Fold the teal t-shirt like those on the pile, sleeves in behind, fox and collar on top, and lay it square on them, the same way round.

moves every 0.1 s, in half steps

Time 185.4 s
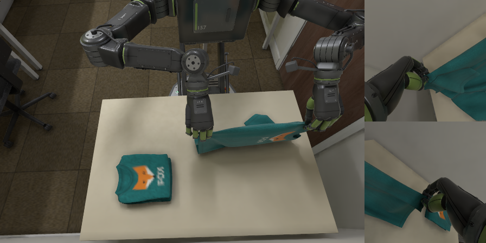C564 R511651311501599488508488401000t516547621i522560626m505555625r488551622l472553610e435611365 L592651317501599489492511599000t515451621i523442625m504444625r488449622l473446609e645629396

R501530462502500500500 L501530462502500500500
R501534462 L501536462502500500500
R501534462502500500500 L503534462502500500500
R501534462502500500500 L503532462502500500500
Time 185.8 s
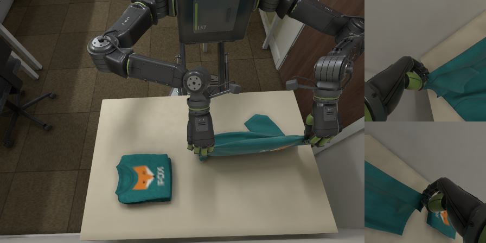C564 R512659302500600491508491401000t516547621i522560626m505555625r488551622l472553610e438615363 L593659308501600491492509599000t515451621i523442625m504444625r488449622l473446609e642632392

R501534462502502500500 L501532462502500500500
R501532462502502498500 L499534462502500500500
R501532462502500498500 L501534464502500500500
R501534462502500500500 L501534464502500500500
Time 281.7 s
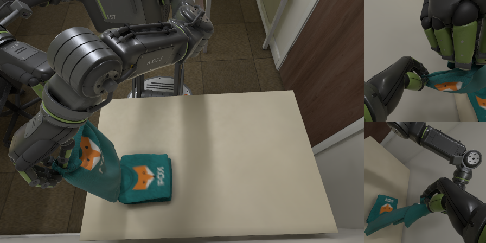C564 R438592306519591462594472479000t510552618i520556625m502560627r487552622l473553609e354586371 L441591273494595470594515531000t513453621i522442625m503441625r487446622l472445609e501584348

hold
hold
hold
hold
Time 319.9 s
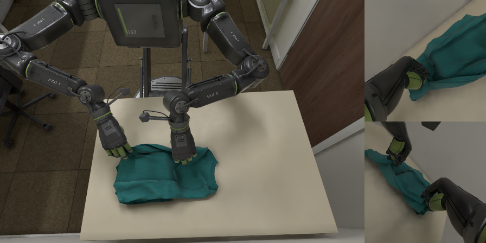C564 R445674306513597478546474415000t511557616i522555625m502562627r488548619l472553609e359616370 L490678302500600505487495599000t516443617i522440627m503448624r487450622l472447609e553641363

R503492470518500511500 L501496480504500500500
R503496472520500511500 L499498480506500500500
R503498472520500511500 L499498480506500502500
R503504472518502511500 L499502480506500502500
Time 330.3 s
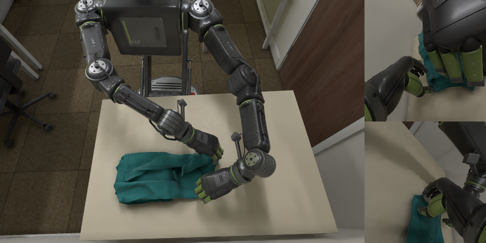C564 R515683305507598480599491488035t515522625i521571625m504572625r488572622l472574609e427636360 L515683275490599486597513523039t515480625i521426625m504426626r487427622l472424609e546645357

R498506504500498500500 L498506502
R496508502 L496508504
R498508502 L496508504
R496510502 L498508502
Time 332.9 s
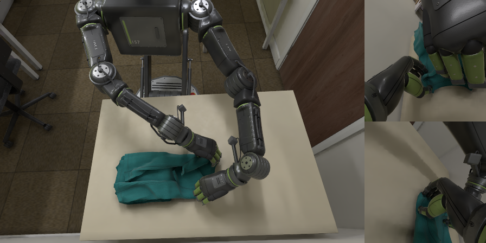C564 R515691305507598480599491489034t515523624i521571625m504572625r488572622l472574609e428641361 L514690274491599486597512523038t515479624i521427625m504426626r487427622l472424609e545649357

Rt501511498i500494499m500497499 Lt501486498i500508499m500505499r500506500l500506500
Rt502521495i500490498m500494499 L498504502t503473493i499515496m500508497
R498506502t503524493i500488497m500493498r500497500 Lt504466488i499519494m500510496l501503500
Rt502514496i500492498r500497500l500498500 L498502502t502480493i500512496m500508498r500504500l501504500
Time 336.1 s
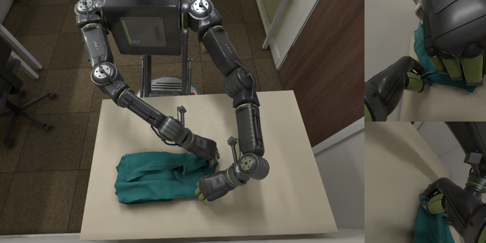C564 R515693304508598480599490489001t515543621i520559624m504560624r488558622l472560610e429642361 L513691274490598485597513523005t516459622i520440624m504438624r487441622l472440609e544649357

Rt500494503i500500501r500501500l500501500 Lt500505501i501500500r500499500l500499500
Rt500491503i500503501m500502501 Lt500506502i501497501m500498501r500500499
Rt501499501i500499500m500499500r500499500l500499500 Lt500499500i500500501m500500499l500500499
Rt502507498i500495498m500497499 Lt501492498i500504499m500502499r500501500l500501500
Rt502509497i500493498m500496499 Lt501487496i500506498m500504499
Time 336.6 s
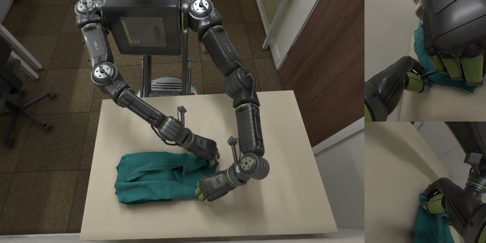C564 R515692305507598480599490489001t515543621i520559624m504560624r488557622l472559610e429642361 L513691274490598485597513523006t516460622i521440625m504438624r487442621l472440609e544649357

Rt502511496i500492498m500496499r500499500 Lt502484494i500509497m500505499
Rt503517492i500488496m501495498r500499500l500499500 Lt503476488i499514495m500508497r500501500
Rt504522488i499485494m501493497r500498500 Lt504471483i499517493m500509496l500501500
Rt505526485i499482492m501492497l500498500 Lt505468480i499520492m501511496r500501500
R498504502t505528483i499480491 Lt505467479i499521491m501511496l500501500
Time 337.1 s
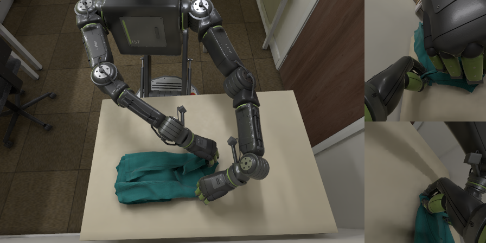C564 R515692305508598480599490489000t515546621i520558624m505557624r488555622l472557610e429642361 L513691274490598485597513523000t516456622i521441624m504440624r487443622l472441609e544649357

Rt506530481i499479491m500491496 Lt505467479r500501500l500501500
Rt506531480i499478490m500490495r500499500 Lt505466478i499522490m500511495r500502500l500502500
Rl501499500
Ri494481491 Lm501511495
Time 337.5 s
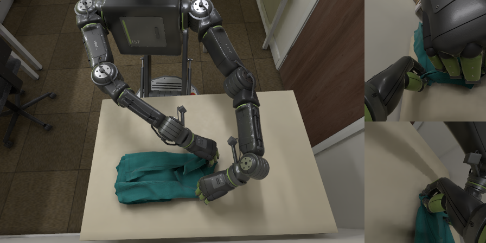C564 R515692305508598480599490489000t514549620i523557624m503557624r488554622l472556610e429642361 L513691274490598485597513523000t514455621i518440624m503440624r487445622l472443609e544649357

R496506502i496480491r500499500
Rt507529481i498479490
Ri500478490m502489496
hold
Rl500499500
Rm501488495
R498504502 L500504502
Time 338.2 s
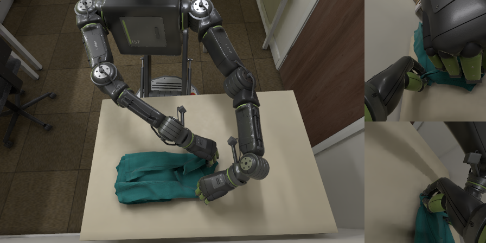C564 R515692304508598480599490489000t514549620i522557625m504558625r488554622l473555610e429642361 L513691274490598485597513523000t514455621i518440624m504440624r487445622l472443609e544649357

R498500502 L500500502
R496492504500500502500 L500492502500500500500
R494480504498502502500 L496480502500498502500
R492466504496502502500i498478490r500499500 L492466502
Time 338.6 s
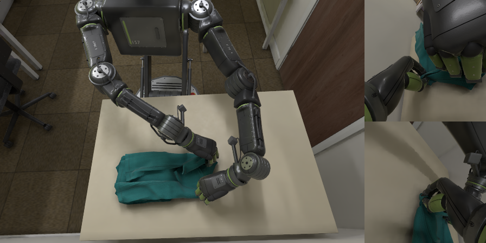C564 R514690304506598479599491488000t514549620i522557625m504558625r488553622l473555610e428641361 L513689274489598486596514523000t514455621i518440624m504440624r487445622l472443609e545649357

R488456504496502504500 L492456502500498502500
R486452504 L490452502498498504500
R484452503498502500500t507530481i498477489 L486454502498498502500
R482454503496504498500 L484456501498498500500
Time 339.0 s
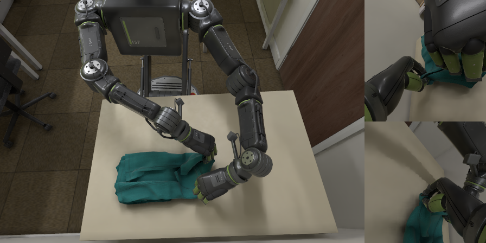C564 R511680305505597477599492487000t514549620i522557625m504558625r488553622l473555610e424635359 L511679274488598485596515524000t514455621i518440624m504440624r487445622l472443609e546646357

R478456503 L480456501496498500500
R474456503498502498500m500487494l500499500e472470495 L480456503496498498500
R474456503496502496500t506530480 L478458503496498498500
R472458503496502496500 L474458503
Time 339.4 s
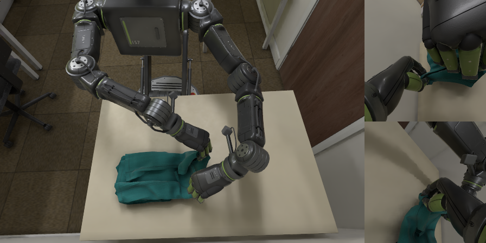C564 R506671305507596474598489485000t514550620i523557625m503558625r488553622l473554610e416629358 L506670274490598482596515525000t514455621i518440624m504440624r487445622l472443609e546643357

R470460503498502496500r500499500 L472460501496498500500
R468462503498502496500 L470462501
R468466503498502496500 L470464503496500498500
R466468503498502498500 L470466503496500498500
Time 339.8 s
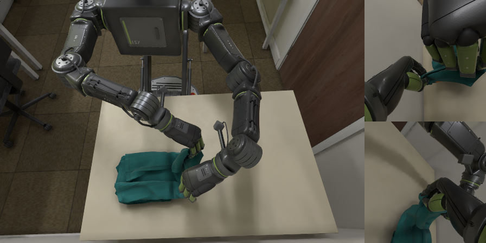C564 R500663304509596473598486484000t514550620i523557625m503558625r488552622l473554610e407625357 L500663273491597479596515526000t514455621i518440624m504440624r487445622l472443609e545640356

R466468503498502498500 L468468501e488480496
R464468503498502496500 L466468501498498498500
R460470503498502496500 L464470503498498498500
R458472501498502496500 L462472503
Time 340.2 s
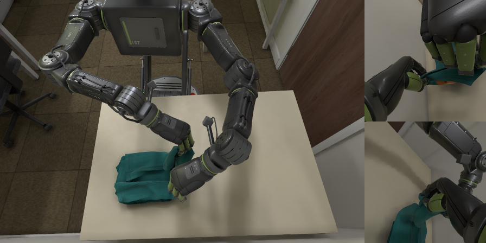C564 R491657304511595471597484483000t514550620i523557625m503558625r488552622l473554610e399623357 L493656273492597478595514526000t514455621i518440624m504440624r487445622l472443609e542636355

R458474501498502498500e464486505 L460474501496498498500
R458476503498502498500 L460474501
R462478503498502496500 L462478503
R466484501 L468484501498500500500
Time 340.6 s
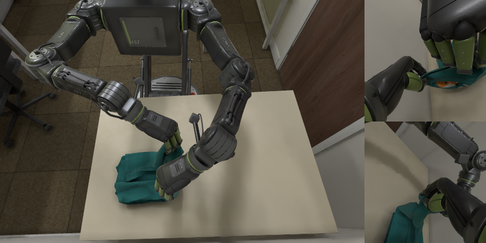C564 R483652304513594469596481481000t514550620i523557625m503558625r488552622l473554610e390621359 L485652273493597477595514527000t514455621i518440624m504440624r487445622l472443609e538633353

R474488501 L476486501
R484492501 L486490502
R494494504498500500500 L494494502
hold
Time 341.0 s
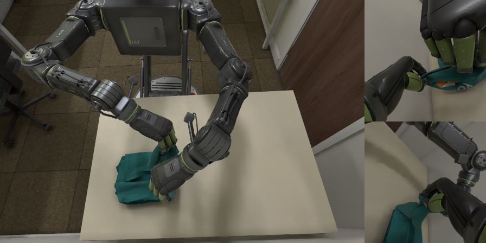C564 R480651304513594468596481482000t514550620i523557625m503558625r488552622l473554610e387620359 L482650273493597476595514527000t514455621i518440624m504440624r487445622l472443609e536632353

hold
hold
hold
hold
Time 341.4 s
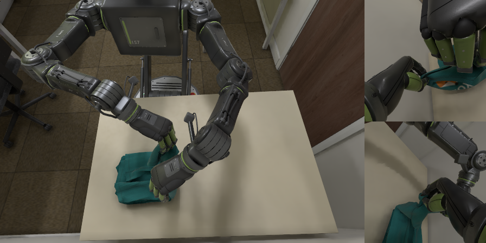C564 R480651304513594468596481482000t514550620i523557625m503558625r488552622l473554609e387620359 L482651273493597476595514527000t514455621i518440624m504440624r487445622l472443609e536632353

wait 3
R498498502
hold
L496498504
R494498502500502498500 L492498504500498498500
R486498502 L488498502
R476500501500500498500 L478498501
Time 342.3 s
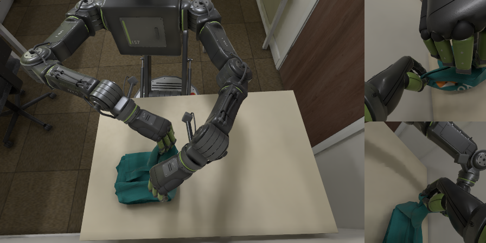C564 R479651304513594468596480481000t514550620i523557625m503558625r488552622l473554610e385621360 L481651273493597476595513528000t514455621i518440624m504440624r487445622l472443609e535632352

R470502501500500498500 L470502501
R462504499500502496500 L462504501498500498500
R460506499 L460506501498498498500
R460510499500500496500e468510509 L460508501
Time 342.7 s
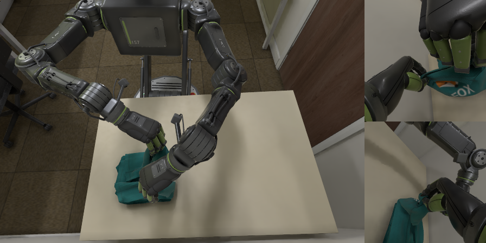C564 R472653303515594468595478480000t514550620i523557625m503558625r488552622l473554609e378623361 L474652272495597476595513528000t514455621i518440624m504440624r487445622l472443609e531633351

R460510501500502496500 L462510501
R462510501 L462512501500498498500
R464512499500502498500 L464512499
R464514499502500496500 L466512499498500498500
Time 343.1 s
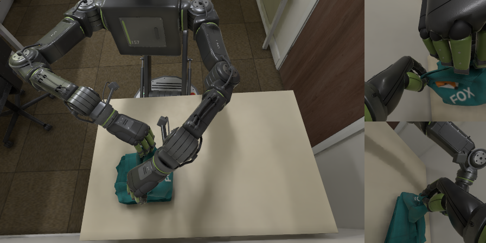C564 R463655303517593468595476479000t514550620i523557625m503558625r488552622l473554610e371626363 L465655272496597476595512529000t514455621i518440624m504440624r487445622l472443609e525633350

R464516499502500496500 L468516501498500498500
R466520501500500496500 L468520501500500496500
R470522501 L470522499500498496500
R470524499500500496500 L468524499
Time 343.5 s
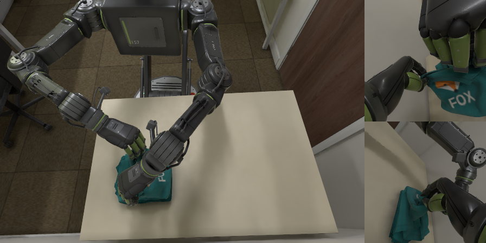C564 R456660302519593469594473479000t514550620i523557625m503558625r488552622l473554609e365631366 L458660271498597475595509530000t514455621i518440624m504440624r487445622l472443609e520634349

R470526499500500496500 L470526501500500496500
R470528501500500496500 L472526501
R472528501500498496500 L472526501500500496500
R472528499502498494500 L476526501500500494500
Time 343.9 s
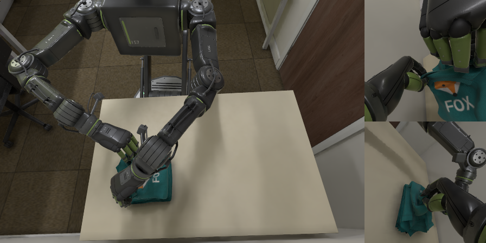C564 R449667302523592469593470479000t514550620i523557625m503558625r488552622l473554610e360637369 L452666271501597476595506530000t514455621i518440624m504440624r487445622l472443609e514636349

R474528499502500494500 L476526501500500494500
R478526499502500496500e486516512 L478524501502500496500
R484522501502500496500 L482520501502500496500
R488514502 L490512502
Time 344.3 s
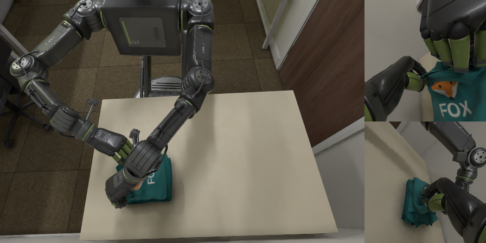C564 R444673301526592471592467479000t514550620i523557625m503558625r488552622l473554610e357641371 L447672270505597478595502530000t514455621i518440624m504440624r487445622l472443609e506637349

R494508502500500498500 L496506502500500498500
L500502502
hold
hold
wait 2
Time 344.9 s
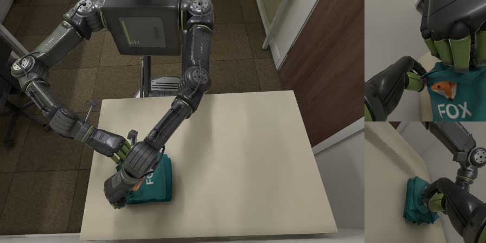C564 R443674301527592471592466479000t514550620i523557625m503558625r488552622l473554610e356643372 L446673270506597478595501530000t514455621i518440624m504440624r487445622l472443609e505637349

hold
R504498502 L504498502
hold
hold
L502498504
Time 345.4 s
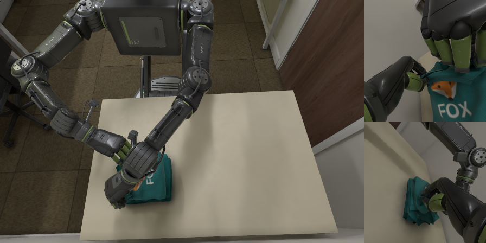C564 R444674301527592471592466479000t514550620i523557625m503558625r488552622l473554609e356643372 L446673270506597478595501530000t514455621i518440624m504440624r487445622l472443609e505637349

hold
R504496502 L504496504
R506490502 L506490504
R512482502500500502500 L512482502500500502500
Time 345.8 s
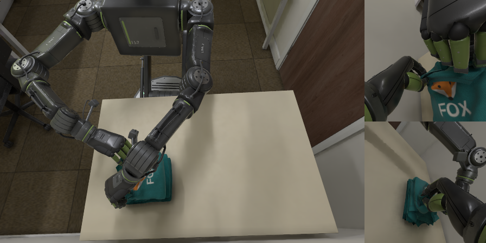C564 R444673301527592471592466479000t514550620i523557625m503558625r488552622l473554609e357642371 L447672270506597478595501530000t514455621i518440624m504440624r487445622l472443609e506637349

R520474505498500504500 L520474503498500504500e524490497
R526466505498500506500 L528466505498500506500
R532462505498500506500 L532462507498500506500
R534464503498500506500 L534464507500500506500
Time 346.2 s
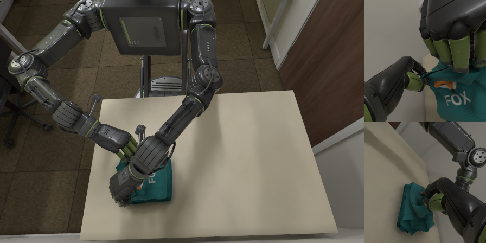C564 R450666302523592470593470479000t514550620i523557625m503558625r488552622l473554609e360637369 L453665271502597476595505530000t514455621i518440624m504440624r487445622l472443609e513635349

R534466503498500506500 L534466505500500506500
R536468503498500506500 L536468505498500506500
R540470505 L540472505498500504500
R544470505500500504500 L544472505
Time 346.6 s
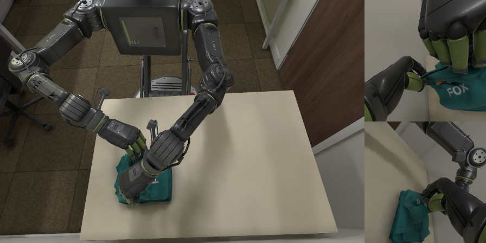C564 R458660302520593469594473480000t514550620i523557625m503558625r488552622l473554609e366631365 L461659272498597475595509530000t514455621i518440624m504440624r487445622l472443609e522634350

R546472507500500504500 L546472505500500502500
R550472508e541472483 L548472508
R550474508498500502500 L550474508502500502500
R546476505498500504500 L546476507500500504500
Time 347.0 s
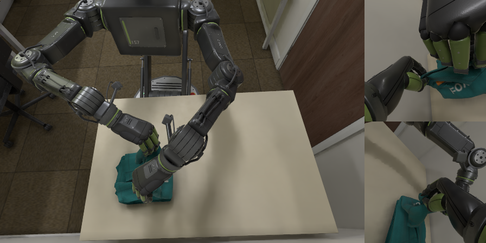C564 R469654303518593469595475480000t514550620i523557625m503558625r488552622l473554609e374625362 L472653273497597475595511530000t514455621i518440624m504440624r487445622l472443609e529633351

R538480505 L540480505
R526486505500500502500 L526488505e516488503
R512492504 L512492502e508488502
R498500502 L498500502e498500500
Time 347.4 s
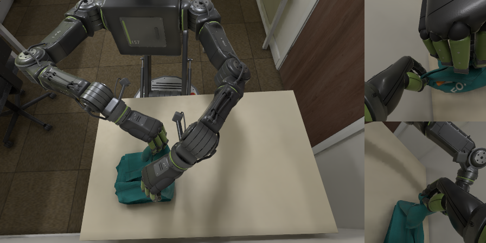C564 R474652304516594469595477480000t514550620i523557625m503558625r488552622l473554609e380623361 L477651273496597475595512530000t514455621i518440624m504440624r487445622l472443609e534632352

R486508502500500498500 L486508502
R474516501 L474516501
R468520499500500496500 L468520501500500498500
R466524499 L466522501
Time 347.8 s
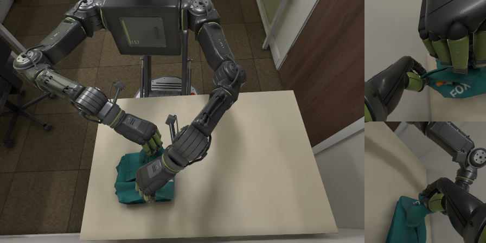C564 R469656303518593469595475480000t514550620i523557625m503558625r488552622l473554609e375626362 L471655273496597475595511530000t514455621i518440624m504440624r487445622l472443609e531634351

R466524501500500496500 L466522501500500498500
R468522501500500496500 L470524501
R470522501500500496500 L470524501500500496500
R472524501500500496500e478518509 L470524501
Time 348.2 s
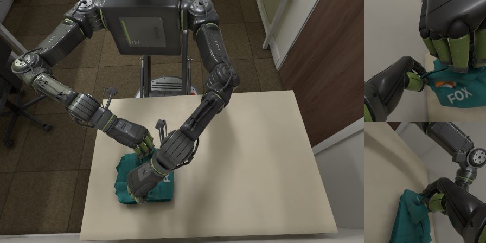C564 R462662303521593469594472480000t514550620i523557625m503558625r488552622l473554609e369631364 L464661272499597476595509530000t514455621i518440624m504440624r487445622l472443609e527636350

R470524499500500496500 L470522501500500496500
R470524501500500496500 L472522501500500494500
R472524501500500496500 L470524501
R472524501502500496500 L474524501500500496500
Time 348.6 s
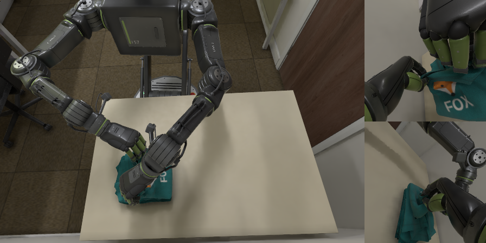C564 R455668303524592469593469480000t514550620i523557625m503558625r488552622l473554609e364636367 L458667272502597476595506530000t514455621i518440624m504440624r487445622l472443609e521637350

R476524499502500496500 L476524501500500496500
R478522499502500496500 L478522501502500496500
R482520499502500496500 L482518499502500496500
R486514500 L486512502
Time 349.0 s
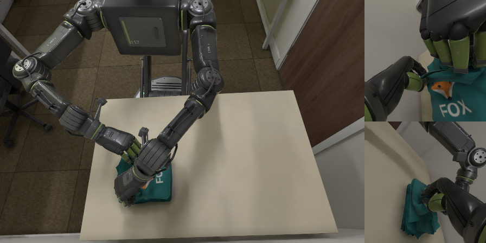C564 R451673302526592471592467479000t514550620i523557625m503558625r488552622l473554609e360641369 L453672271505597478595502530000t514455621i518440624m504440624r487445622l472443609e515638349

R492508502502500498500 L492508502500500498500
R498504502
R500500502 L500498502
hold
hold
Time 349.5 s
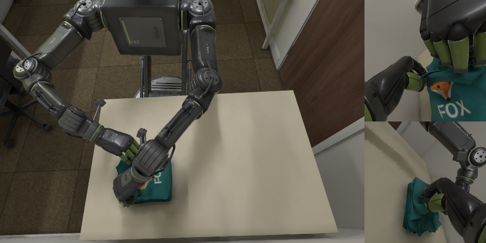C564 R450674302527592472592467479000t514550620i523557625m503558625r488552622l473554609e360642369 L453673271505597478595501530000t514455621i518440624m504440624r487445622l472443609e513638349

R500498502
R494498502498500502500 L494498502500500502500
R488498502498498504500 L488498502500500504500
R486498502500498506500 L488498502500500506500
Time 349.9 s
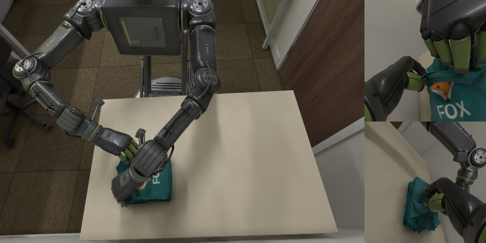C564 R448674302525592471593468480000t514550620i523557625m503558625r488552622l473554609e359642370 L451673271503597478595503530000t514455621i518440624m504440624r487445622l472443609e512638349

R488498502500500506500t507529481 L490496502498500506500t506468481i502521492m500510496
R494496502498500506500t505520489i497482493m501490496r500502500l500501500 L494496502498500506500t505474486i502517494m500508497
R496496502t502500500i498493498m501497499r500506500l500506500 L496496502500500506500t504477488i502516494
R496496502500500504500t501486504i498501500m501501500r500508500 L498496502t503484493i502512496m501506498r500499500l500499500
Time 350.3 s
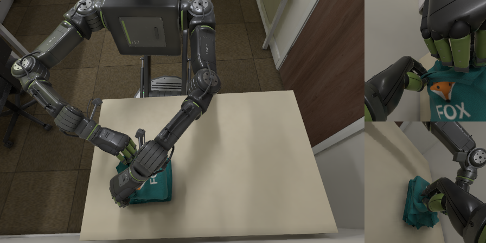C564 R446674302522593470594471480000t514548621i522558626m503558625r488555622l473557609e359641370 L449673271499597477595508530000t515456622i519441625m504440625r487445622l472443609e512640349

R496496502500502506500t501481504i498504500m501504500r500508500l500506500 L496496502500500504500t501500500i502503499m500501500r500495500l500495500
R496496502500500506500t501480504i498506500m501506500r500506500l500507500 L496496502500500506500t500512502i501498500m500497500r500493500l500493500
R496496502500500506500t500489501i500506500r500505500 L496498504500500506500t499515502i501495500m500496500r500492500l500493500
R496494502t500494500i500505500m500505500r500506500l500507500e500484498 L496496504500500506500t499517502i500491501m500493501r500493500l500493500
